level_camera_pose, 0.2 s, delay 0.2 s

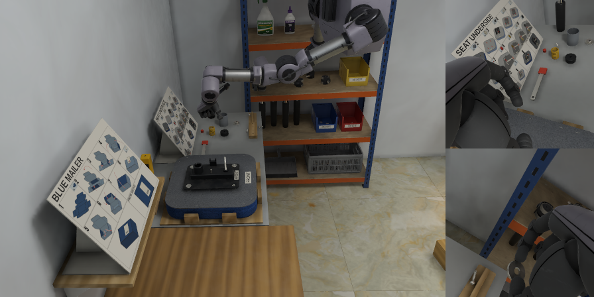R 122 948 2183, -12 99 -1, 4 1 100, 9, tips 15 28 109, 22 60 109, 5 45 64, -12 42 57, -28 39 52. L -89 803 1567, 31 94 12, 62 -10 -78, 20, tips 16 -22 108, 23 -71 110, 5 -43 74, -11 -40 66, -27 -38 60. Base. Camera 1143, -4 52 85, 100 7 0
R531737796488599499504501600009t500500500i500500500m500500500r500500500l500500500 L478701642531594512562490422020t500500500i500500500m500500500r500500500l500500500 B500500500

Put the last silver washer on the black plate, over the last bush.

R528718794490600499493500600000t501504498i500496498l500499501 L478701642531595512562490422020i500501500r500500499l500501499
